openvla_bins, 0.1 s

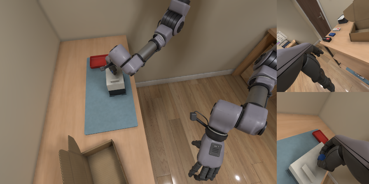R -140 -118 776, 1 53 85, -48 -74 47, 18, tips 16 30 124, 22 64 125, 5 63 125, -11 40 62, -27 38 56. L 213 255 531, -9 57 82, 23 -79 57, 96, tips 15 12 123, 26 -105 124, 5 -106 125, -16 -106 122, -40 -102 103. Base. Camera 749, 0 -53 -85

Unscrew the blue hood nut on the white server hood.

129 128 128 129 104 89 9 129 130 127 128 128 128 128 127 128 128 128 127 128 128 128 128 128 128 128 128 128 255 128 128 128 128 128 128 128 128 128 128 128 128 128 128 128 128 128 128
